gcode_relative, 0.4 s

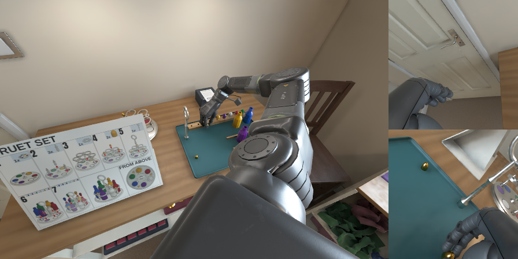R 312 -572 38, 1 0 -100, 35 94 0, 6, tips 16 37 125, 24 57 125, 6 58 126, -9 40 62, -20 39 56. L 566 209 459, 0 0 -100, -100 0 0, 96, tips 15 12 123, 21 -106 124, 4 -106 125, -13 -107 122, -28 -104 102. Base. Head -54 46. Camera 52 -68 602, 39 -56 -73, -81 -59 2

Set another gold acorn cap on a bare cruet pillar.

T1 G91 G1 X71.3 Y39.9 Z23.1 A0.0 B0.0 C-1.5 S0.0
T1 M100 (ring) 0.0 -0.3 -3.5
T1 M100 (little) -0.1 0.1 -2.8
T2 G91 G1 X0.4 Y0.3 Z-0.2
